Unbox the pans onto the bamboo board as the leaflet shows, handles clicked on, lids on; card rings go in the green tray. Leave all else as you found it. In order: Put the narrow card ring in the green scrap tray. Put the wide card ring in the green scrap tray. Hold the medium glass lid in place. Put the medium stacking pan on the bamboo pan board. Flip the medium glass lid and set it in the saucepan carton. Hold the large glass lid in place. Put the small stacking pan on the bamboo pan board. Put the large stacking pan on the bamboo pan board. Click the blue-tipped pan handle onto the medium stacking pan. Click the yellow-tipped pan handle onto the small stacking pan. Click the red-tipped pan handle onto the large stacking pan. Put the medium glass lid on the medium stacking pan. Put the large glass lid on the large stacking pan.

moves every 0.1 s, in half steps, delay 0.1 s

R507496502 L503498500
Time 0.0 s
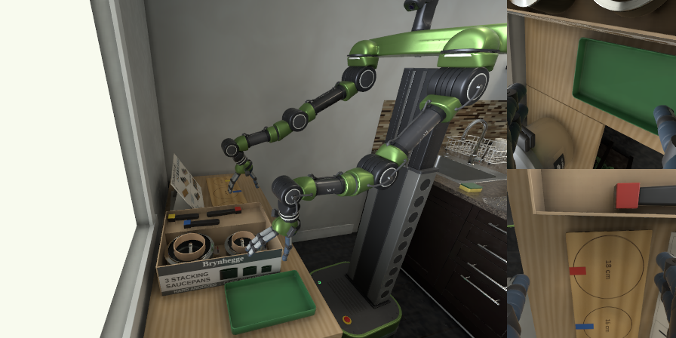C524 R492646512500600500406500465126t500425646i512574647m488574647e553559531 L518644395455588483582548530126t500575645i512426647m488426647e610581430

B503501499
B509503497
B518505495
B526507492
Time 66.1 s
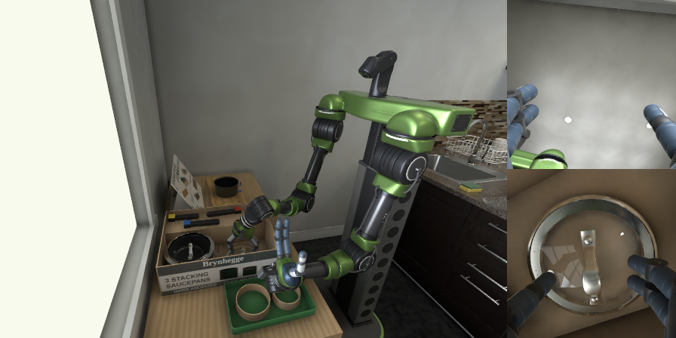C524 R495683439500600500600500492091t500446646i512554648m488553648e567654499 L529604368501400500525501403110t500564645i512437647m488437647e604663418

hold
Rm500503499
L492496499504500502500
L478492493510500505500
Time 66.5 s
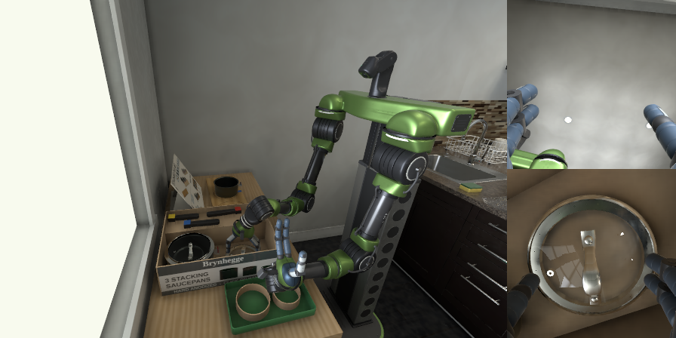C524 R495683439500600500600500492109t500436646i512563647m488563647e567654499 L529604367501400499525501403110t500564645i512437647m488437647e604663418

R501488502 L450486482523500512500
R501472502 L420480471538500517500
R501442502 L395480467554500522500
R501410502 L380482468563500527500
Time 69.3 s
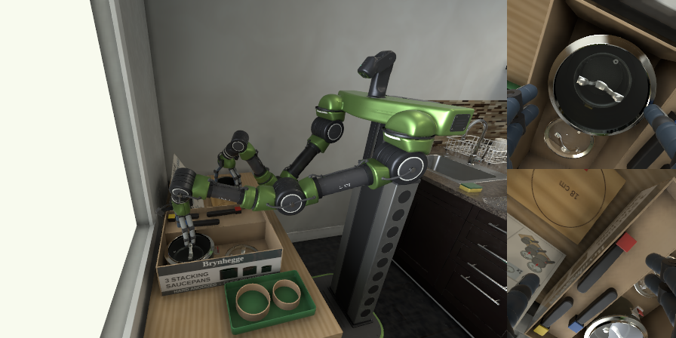C524 R472632498499600500587501450110t500436646i512563646m488563647e539643509 L440646423503600496446505584110t500564645i512437646m488437647e534601418

hold
hold
hold
hold
hold
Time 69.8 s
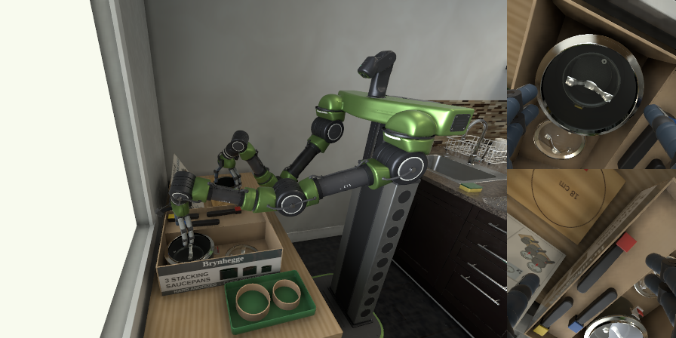C524 R472632498499600500587501450110t500436646i512563646m488563647e539643509 L439647424500600500445500584110t500564645i512437646m488437647e534602417

L505500496
R502498499
L506500498
hold
R503498500
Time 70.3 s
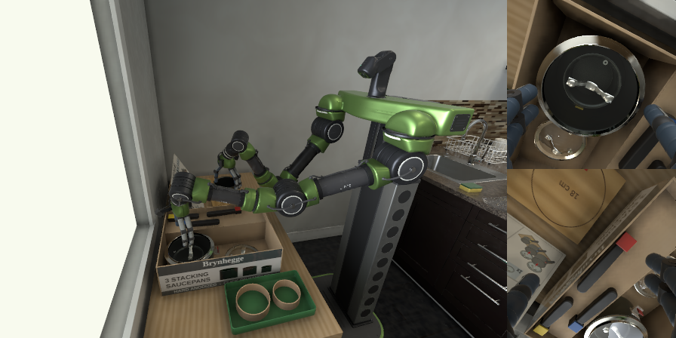C524 R472632497499600500587501450110t500436646i512563646m488563647e539643509 L439647423500600500445500584110t500564645i512437646m488437647e534602417

hold
hold
L508510503
L512524505
L519548510
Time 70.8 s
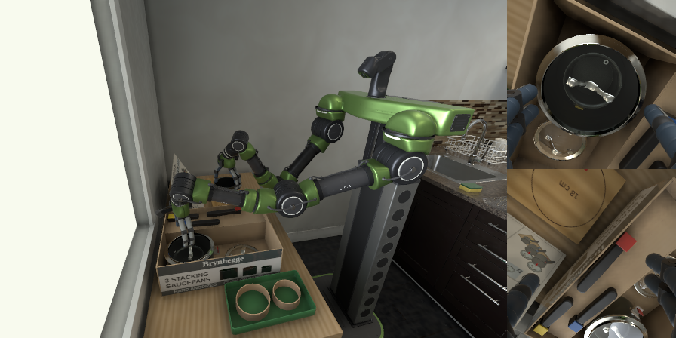C524 R472632497499600500587501450110t500436646i512563646m488563647e539643509 L439648424500600500445500584110t500564645i512437646m488437647e535603417

L523564512
L523572512
L518568508
L511552506
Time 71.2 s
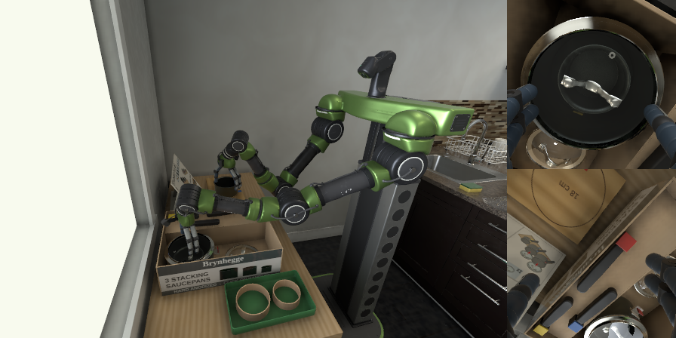C524 R472632497499600500587501450110t500436646i512563646m488563647e539643509 L442660425500600500445500584110t500564645i512437646m488437647e538611418

L507538502
L503520500
L503510500
hold
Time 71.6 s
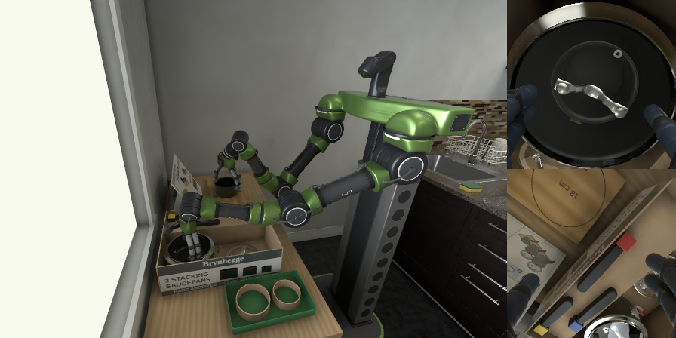C524 R472632497499600500587501450110t500436646i512563646m488563647e539643509 L443666426500600500445500584110t500564645i512437646m488437647e539614418

hold
L504502499m500501500
hold
hold
Lt500507500i500496501m500497501
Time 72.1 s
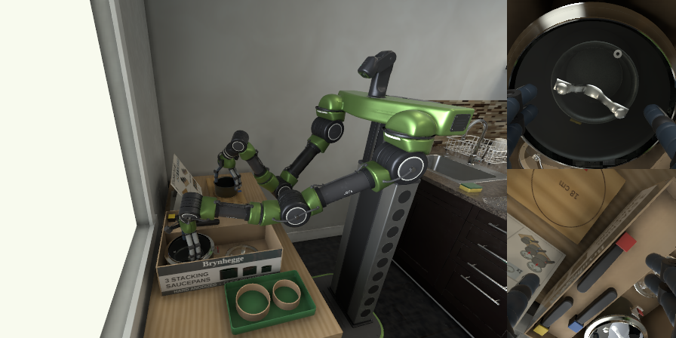C524 R472632497499600500587501450110t500436646i512563646m488563647e539643509 L443666426500600499445501584110t500564645i512437646m488437646e539614419

Lt500502502i500497501m500498501
Lt500497504i500498502m500499502
Lt500495505i500497501m500498502
Lt500497503i500495499m500494499
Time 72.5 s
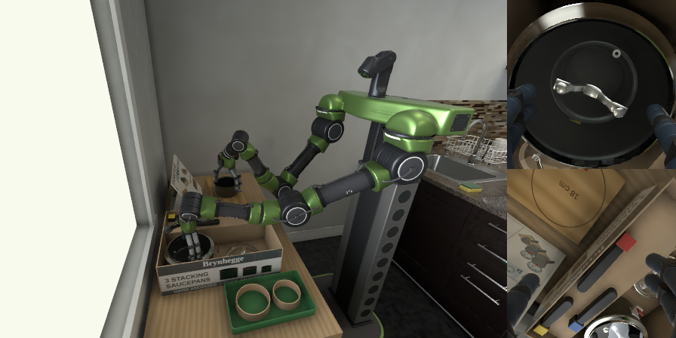C524 R472632498499600500587501450110t500436646i512563646m488563647e539643509 L443666426500600500445500584115t500567647i512435648m488434648e539614419

Lt500506499i500490497m500489497
Lt500518492i500489497m500483493
Lt500514493i500492498m500491497
Lt500517491i500489496m500486494
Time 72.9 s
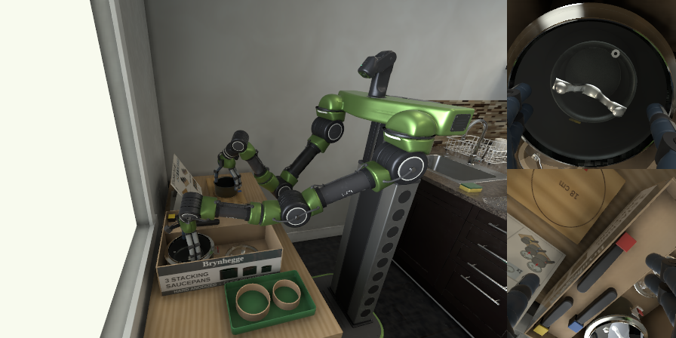C524 R472632497499600500587501450110t500436646i512563646m488563647e539643509 L443666426500600500445500584121t500569649i512431648m488430648e539614418

Lt500519490i500484493m500483492
Lt500524487i500479490m500479490
Lt500529484
hold
Rt500496500i500504500m500504500
Rt500493500i500507500m500507500 L504500499
L504492499
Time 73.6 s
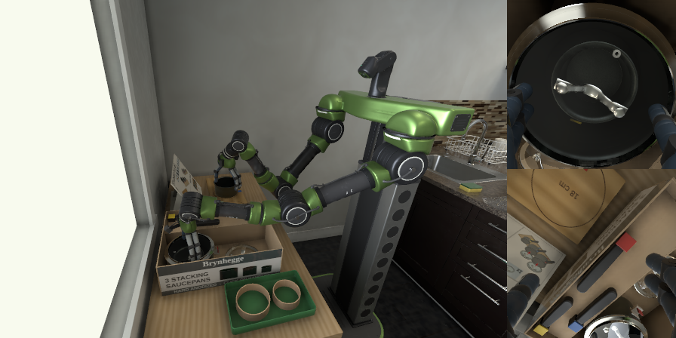C524 R472632497499600500587501450112t500435646i512564646m488564647e539643509 L443666426500600499445501584122t500570647i512431648m488431648e539614419

L503474500
L503450500
L504422502497502503500
L507406505491504502500
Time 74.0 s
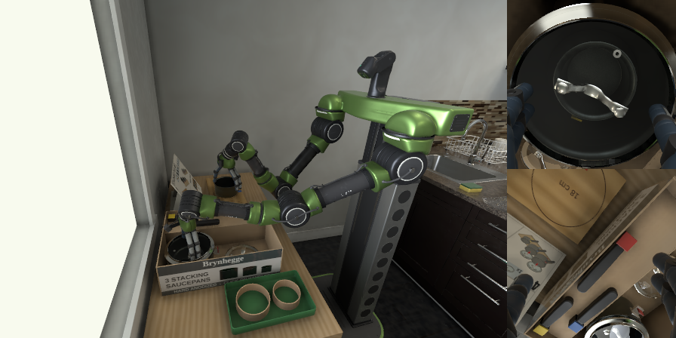C524 R472633497499600500587501450124t500429646i512570646m488570646e539643509 L443663426500600500445501584122t500571647i512432648m488432648e539614418

L508402509482506500500
L508408512470508499500
L511424509458512497500
L515436505446514496500
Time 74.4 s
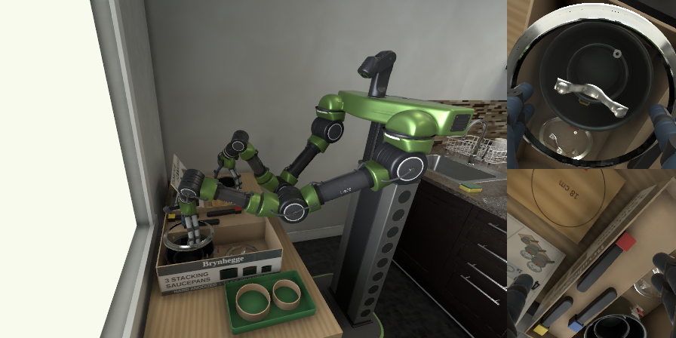C524 R472632497499600500587501450124t500429646i512570646m488570646e539643509 L444647427500599489448509585122t500571647i512432649m488432648e537611422

L520446496437514494500
L524450485431510496500
L531454468429506495500
L536454453428500493500
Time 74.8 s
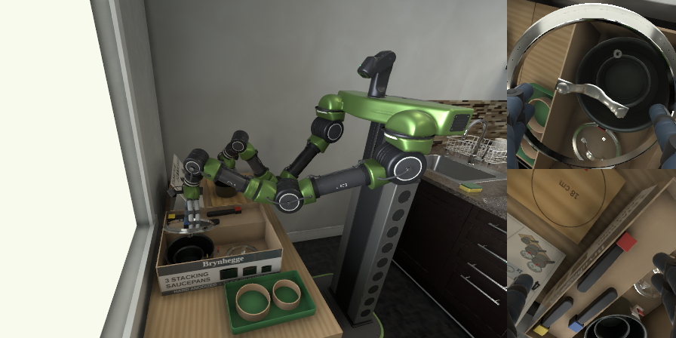C524 R472632497499600500587501450124t500429646i512570646m488570646e539643509 L446636425500589454456541580122t500571647i512432649m488432649e536608431

L542454438427496492500
L545454427427490492500
L555454416428486490500
L559454409428484490500
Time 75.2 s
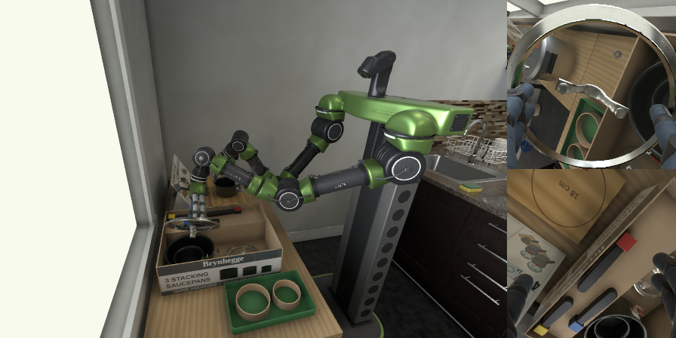C524 R472632498499600500587501450124t500429646i512570646m488570646e539643509 L453628414505560420458574553122t500572647i512433649m488433649e539611438

L567456406430480489500
R503498497 L571456402430478489500
R500502487498500501500 L577456402431474488500
R494508471497502503500 L581458404432474485500
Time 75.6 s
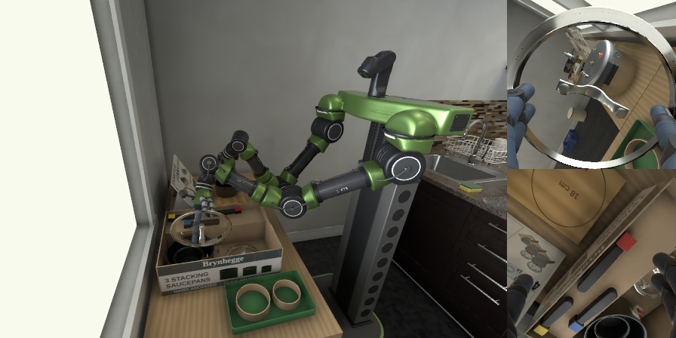C524 R472632497499600500587501450124t500429646i512570646m488570646e539643509 L465619397518520404459591512122t500572647i512433649m488433649e543620437

R487516448495504504500 L585460409433472484500
R479522426494508505500 L588462412433472481500
R471528401489512509500 L590464417433472481500
R465534382485516513500 L589466423434472478500
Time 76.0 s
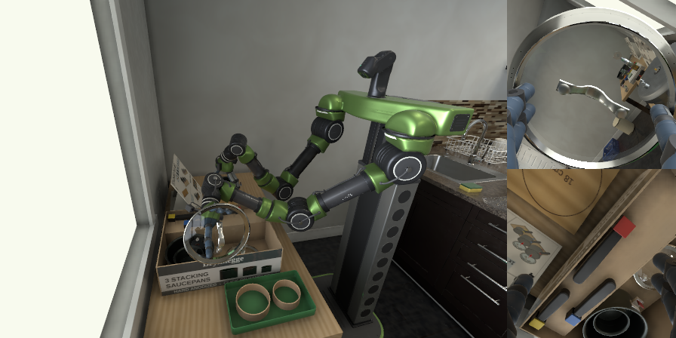C524 R468636487497600497585501447124t500429646i512570646m488570646e540642504 L482610378536473411472588462122t500572647i512433649m488433649e552633429

R461538372480518514500 L587470433435472474500
R462540369479518515500 L585472443437472470500
R462540369479518515500 L583478452440474467500
R463538374480518514500 L578482459442474466500
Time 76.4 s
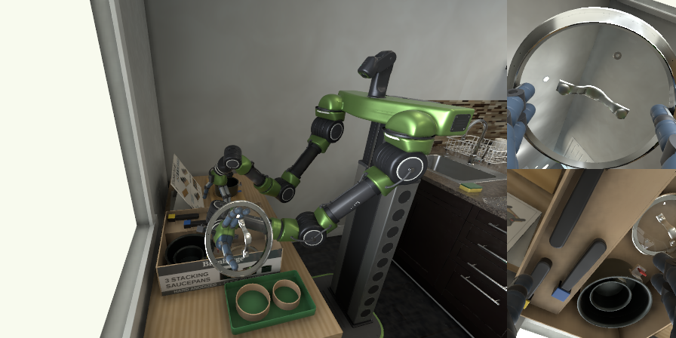C524 R462642466489599488579502439124t500429646i512570646m488570646e541640498 L496604368542439432492572431122t500572647i512433649m488433649e559640422

R466534387484516512500 L572488467443476462500
R470528404487512509500 L566494472446476459500
R478520429491506508500 L558502479449476456500
R486512454494504505500 L552506484454476455500
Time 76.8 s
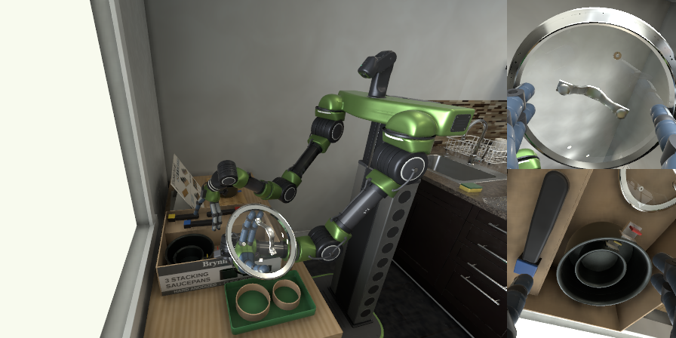C524 R454650443480596480572500431124t500429646i512570646m488570646e540634489 L510601361529409470522537410122t500572647i512433649m488432649e576652413

R493506477 L542510490459480459500
L533510493467484465500
L523508496477488473500
L516506500486492480500
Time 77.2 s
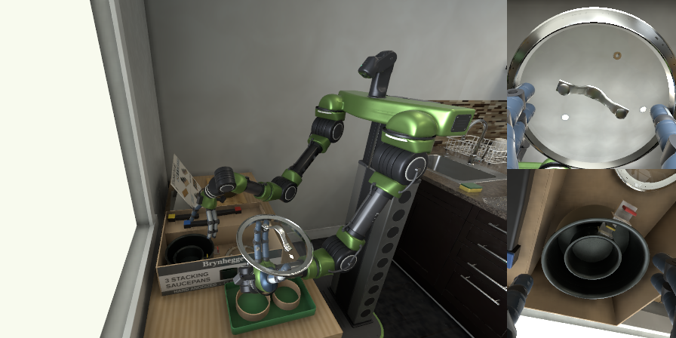C524 R453651438478595479571500430124t500429646i512570646m488570646e540632487 L516603359509401493537510408122t500572647i512433649m488432649e586656411

L508502501492496491500
L505498503497498497500
L503494503
hold
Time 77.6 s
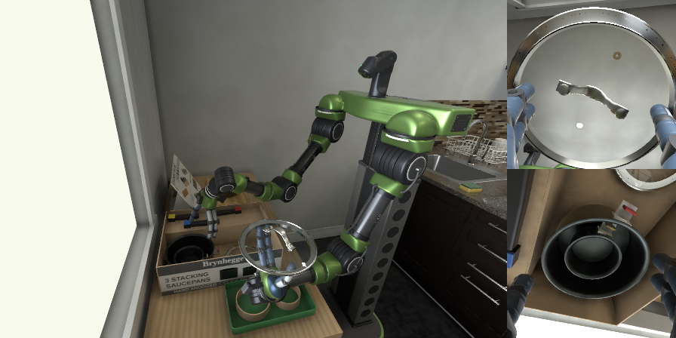C524 R453651438478595478571500430124t500429646i512570646m488570646e540632487 L518605359500400500541500409122t500572647i512433649m488432649e590658411

hold
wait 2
L501494504
R501498504 L501494507
hold
